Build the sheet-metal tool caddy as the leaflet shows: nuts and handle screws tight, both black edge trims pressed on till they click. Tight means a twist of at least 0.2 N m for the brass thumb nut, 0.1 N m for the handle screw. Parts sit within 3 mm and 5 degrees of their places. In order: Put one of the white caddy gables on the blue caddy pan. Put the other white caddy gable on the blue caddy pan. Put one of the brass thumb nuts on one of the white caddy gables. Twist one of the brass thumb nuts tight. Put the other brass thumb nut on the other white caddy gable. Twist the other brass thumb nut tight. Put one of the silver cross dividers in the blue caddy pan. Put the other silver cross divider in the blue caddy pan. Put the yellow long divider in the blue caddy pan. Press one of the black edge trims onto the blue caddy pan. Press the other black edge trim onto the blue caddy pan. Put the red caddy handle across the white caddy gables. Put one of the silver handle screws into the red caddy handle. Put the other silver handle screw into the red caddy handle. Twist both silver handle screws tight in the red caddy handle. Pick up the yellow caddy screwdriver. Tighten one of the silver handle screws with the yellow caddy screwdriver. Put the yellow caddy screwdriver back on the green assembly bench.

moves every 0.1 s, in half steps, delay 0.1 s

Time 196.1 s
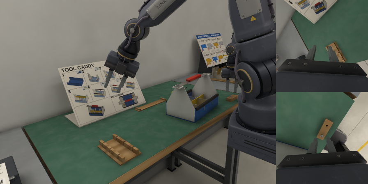C518 R621590506500600500596500471028e637459479 L468551422454587518588547502038e555454391

R503530505
R503534503
R502528501
R500514500
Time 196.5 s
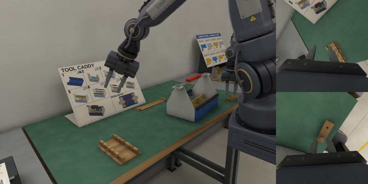C518 R621596507501600500596499471020e633463485 L468551423454587518588547502038e555454391

hold
R502498499
R502498499500500500481
hold
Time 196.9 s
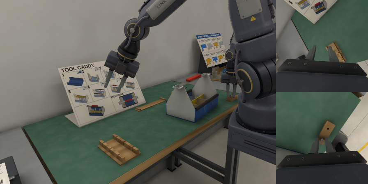C518 R621597507500600500596500471013e633464486 L468551422454587518588547502038e555454391

hold
hold
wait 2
R501478498
R501454496
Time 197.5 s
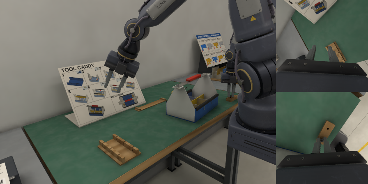C518 R621596507501600500596499471010e634463484 L468551423454587518588547502038e555454391

R499440487500498500500
R492434475500494500500
R478428459500488500500e543464431
R465426447500484500500e548470430
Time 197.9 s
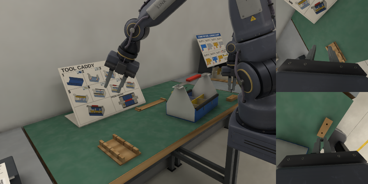C518 R620583504500600500597500474010e644455471 L468551422454587518588547502038e555454391

R451424450500484500500e548478445 L501498498
R439420463498482499500e541486463
R431422486498482499500e516494479
R424424506500482500500
